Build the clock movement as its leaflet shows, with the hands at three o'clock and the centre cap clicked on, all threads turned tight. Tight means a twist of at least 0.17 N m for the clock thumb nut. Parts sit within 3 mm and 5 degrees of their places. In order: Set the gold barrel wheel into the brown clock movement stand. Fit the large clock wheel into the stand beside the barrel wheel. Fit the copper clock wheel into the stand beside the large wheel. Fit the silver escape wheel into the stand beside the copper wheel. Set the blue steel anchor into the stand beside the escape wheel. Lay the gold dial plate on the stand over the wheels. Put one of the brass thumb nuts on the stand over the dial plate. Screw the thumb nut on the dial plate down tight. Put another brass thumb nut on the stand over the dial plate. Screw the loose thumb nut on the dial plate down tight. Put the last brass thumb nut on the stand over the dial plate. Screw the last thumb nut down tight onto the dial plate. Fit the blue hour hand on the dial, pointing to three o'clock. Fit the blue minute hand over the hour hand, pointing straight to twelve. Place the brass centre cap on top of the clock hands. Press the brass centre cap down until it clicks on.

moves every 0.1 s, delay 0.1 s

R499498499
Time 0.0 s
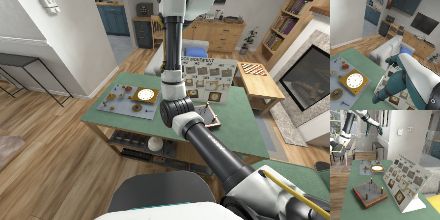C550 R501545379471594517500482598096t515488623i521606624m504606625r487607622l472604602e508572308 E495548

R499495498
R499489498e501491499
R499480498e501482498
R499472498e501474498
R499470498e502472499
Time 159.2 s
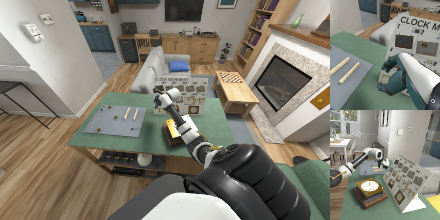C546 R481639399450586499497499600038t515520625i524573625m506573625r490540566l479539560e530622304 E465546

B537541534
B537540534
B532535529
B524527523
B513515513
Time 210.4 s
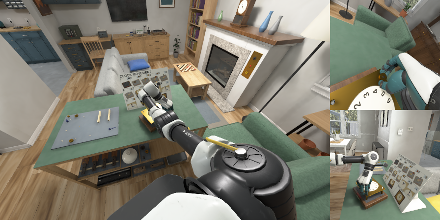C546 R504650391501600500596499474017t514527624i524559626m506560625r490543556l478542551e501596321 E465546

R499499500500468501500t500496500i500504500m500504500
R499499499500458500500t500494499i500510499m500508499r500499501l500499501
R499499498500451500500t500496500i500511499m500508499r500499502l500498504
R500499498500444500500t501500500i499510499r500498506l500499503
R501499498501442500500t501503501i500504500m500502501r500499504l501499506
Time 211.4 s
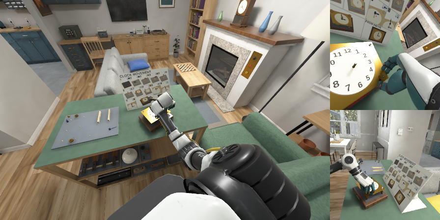C546 R504650392501600500505500600030t515525624i524571625m506569626r490541564l479539559e533625297 E465546

R499499498500443501500i500498500r500500502
R499499498499444501500r500500502
R499499498499446501500
R499499499499448501500
R500499499499449501500
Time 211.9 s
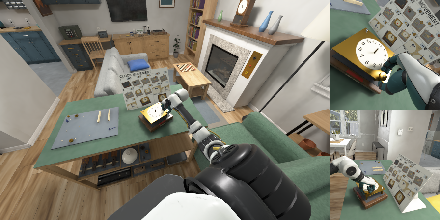C546 R503650392501600500426501568029t515525624i524569625m507569625r490540566l479539560e551619303 E465546

R500499499499449501500
R500498498499459501500
R499498498499478501500
hold
hold
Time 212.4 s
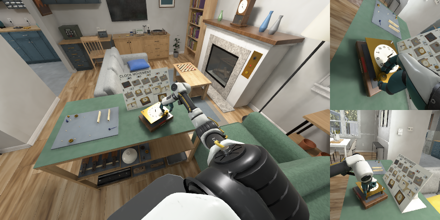C546 R503650391500600500401500510029t515525624i524568625m507568625r490540566l479539560e549609315 E465546

Rm499501500
hold
hold
Rt500504500i500495500m500495500
hold
Ri500495500m501495500
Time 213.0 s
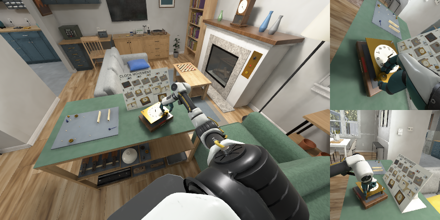C546 R503650391500600500401500510023t516527624i524565625m506566625r490540566l479539560e548609316 E465546

Rt499499500i500495500m500495500
Ri500495500m500495500
Ri500499500m500495500
Rt500505499i499498499m500498499
Rt501514497i499494498m500495497r500500497l500500498
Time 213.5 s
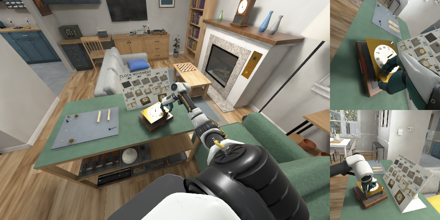C546 R503650391500600500401500510020t515527624i523562625m506561626r490540566l479539560e548609316 E465546

Rt502520495i499491497m499493496l501500497
Rt501514497i499492498m500493497r500500497
R500498498t501514496i498491497m500492497r500500497l501501497
R500498498501501500500t501514496i498491497r500500497
Rt501515496r500500497l500500498
R500498498500501500500r500500497l500500498
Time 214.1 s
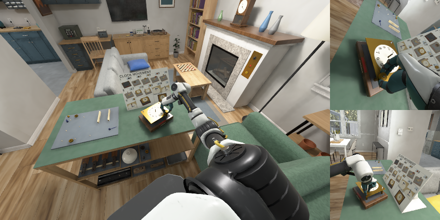C546 R503650391500600500401500511017t515529624i524561625m507561625r490540561l479540555e549609315 E465546

R500498499500507500500t501516495i499491497m499491496l500500498
R500498499500517500500r500501497l500501498
R500498498500526500500t501517495l500501498
R500498498500532500500t502518494i498490497
R500499499500535500500m500490496r499501499l500501498
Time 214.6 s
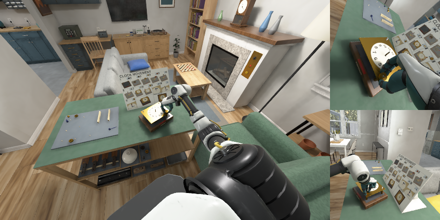C546 R503650391500600500405500532017t514529624i524561625m506561625r490541558l479541553e552612311 E465546

R500499499501538500500t503520493i498489496m500489495r499501499
R500498499501540500500t503520494
R499498499500542500500r500501499
R499498499500533500500i497489496
R499498498500518499500
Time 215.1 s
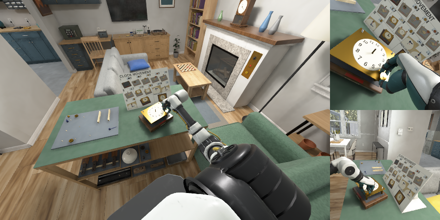C546 R503650391499600500451500587016t514529624i525560625m507561625r490542556l478541551e548622300 E465546

hold
hold
Rt505520493r500501500
hold
hold
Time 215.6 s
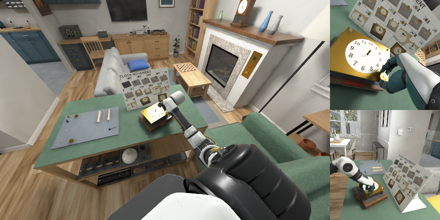C546 R503650391500600500460500592016t514529624i524560625m507561625r490543556l478541551e546622299 E465546

R500498498500512500500t505529488i497484494m499485493
R500498498500526500500t505533486i497482493m499483492
R500498499500537500500t505534485
R499498499501540500500m498482491
R499498498501528499500t507534485
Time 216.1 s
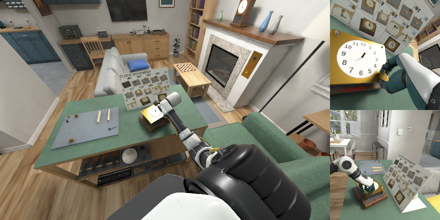C546 R504650391500600500496500600015t514530624i525559625m508561625r490543556l478542551e534625297 E465546

R499498498500513499500
R500498499
hold
hold
Ri495482492m501484492
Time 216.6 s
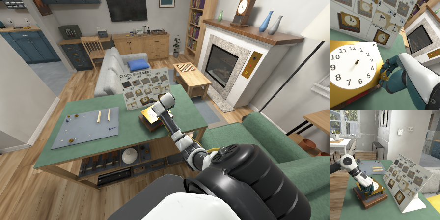C546 R504650391500600500514500599014t514530624i526560625m504560625r490543556l478542551e531626296 E465546

hold
R498498499
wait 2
R498498499500512500500
R498498499500526500500
R498498499500538500500i495481492m502486493
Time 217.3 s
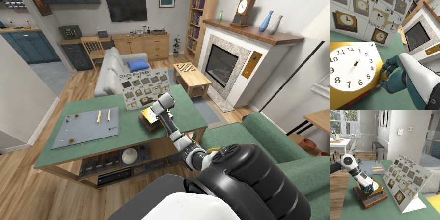C546 R503650391500600500530500595014t513531624i525560625m503559625r490543556l478542551e526625297 E465546

R498498499500541500500
R498497499501529500500
hold
hold
hold
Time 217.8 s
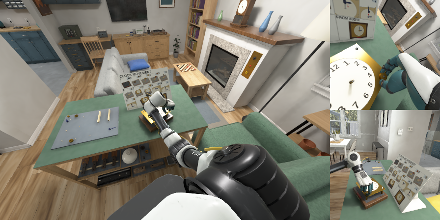C546 R503650391500600501564500577015t513530624i523561625m505561625r490543556l478542551e517622300 E465546

R499498498500510500500
R499498499500520500500
R499498499499528500500
R499498498500531500500
R499498498500522500500t509533485i497480491
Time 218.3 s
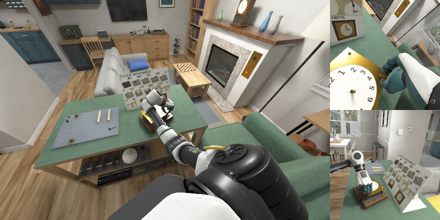C546 R504650391500600500586500551015t513531624i523561625m505561625r490543556l478542551e511617305 E465546

hold
hold
hold
R499498498500510500500
R499498498500520500500
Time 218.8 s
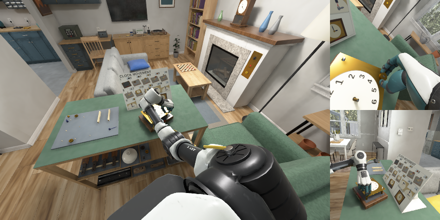C546 R503650391500600500591500540015t513531624i523561625m505561625r490543556l478542551e509615307 E465546

R499498498500528500500
R500498498500530500500
R500497498500522500500
hold
Rt512533485m500483491
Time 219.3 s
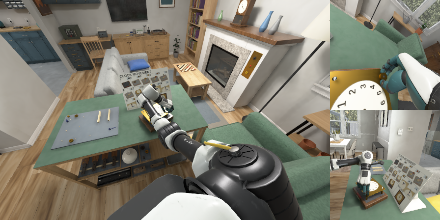C546 R504650391501600500600499505015t511531623i523561625m505561625r490543556l478542551e504607313 E465546

hold
hold
R499498499500509501500t511534485i498478491m500486493
R499498500500515501500
R499498500500512500500
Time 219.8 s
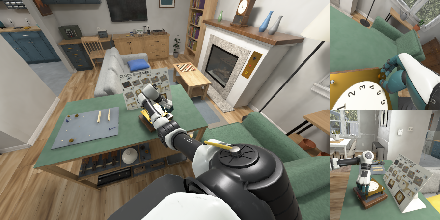C546 R504650391500600500600500494015t512531624i524561625m506559624r490543556l478542551e503604316 E465546

hold
hold
R500498499500500500500t513533485i495478490m499486494
hold
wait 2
R499498500t512529488i495480492m499489495
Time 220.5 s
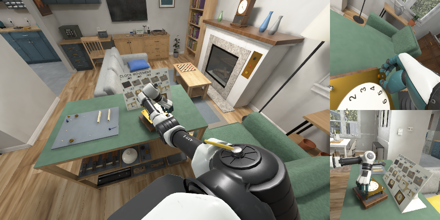C546 R504650391501600499600499490014t513531624i526561625m507559625r490543556l478542551e502603317 E465546

R499498501501496501500t505513496i497492497m499495498
R499498502501480501500t500499500i500501500m500501500
R499498501501463501500t500497500i499503500m500503500
R499498501501454500500t500496500i500504500m501504500
R499498501500451500500t501494500i500507500m501508500r500498503l500499503
R500498500500452500500i499506500m500508500r500499503
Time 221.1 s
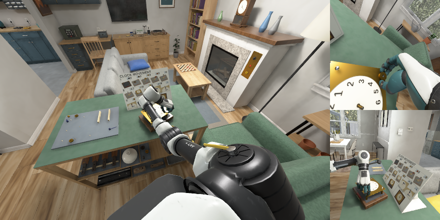C546 R504650391500600500595500532021t513528624i526564625m507563625r490543556l478542551e508613308 E465546

R500498498501452500500t502498501i498503500r500498507l501498506
R500498497501451500500m499501500r500500504l500499503
R500498498500454500500r500500504
R500498499500471500500r500500502l500500502
Rr500500502
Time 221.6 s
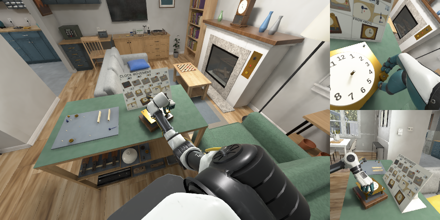C546 R504650391501600500539500592031t514524625i524569625m506570625r490542562l478539556e524625298 E465546

R499499499500498500500
Rr500499501l501500502
Rr500499501
Rr500499501
hold
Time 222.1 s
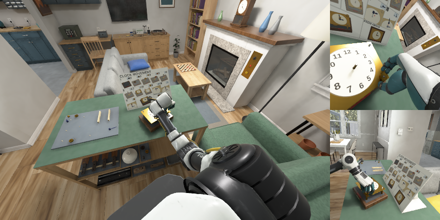C546 R504650392501600500529500596030t515524625i524569625m506569625r490540565l479539559e526625297 E465546

Rt500506500i500495500m500495500r500500501
R500498499
Rt500506500i500494500m500495500
Rt500501500i500494500m500495500
Ri500494500m500495500
Ri500499500m500495500
